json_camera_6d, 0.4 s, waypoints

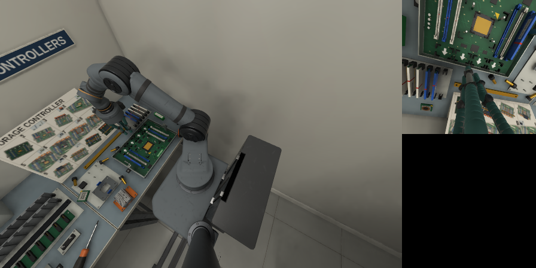R -436 -18 796, 2 50 86, 51 74 -44, 19. Base. Camera 751, 0 -51 -86
{"arm": {"position": [-0.436, -0.018, 0.796], "rotation": [0.857, -0.451, 0.247, 0.514, 0.737, -0.439], "gripper": 0.019}, "base": [0.000, 0.000, 0.000]}

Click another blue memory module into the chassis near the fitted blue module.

{"arm": {"position": [-0.480, -0.131, 0.872], "rotation": [0.857, -0.444, 0.261, 0.515, 0.734, -0.443], "gripper": 0.019}, "base": [0.000, 0.000, 0.000]}
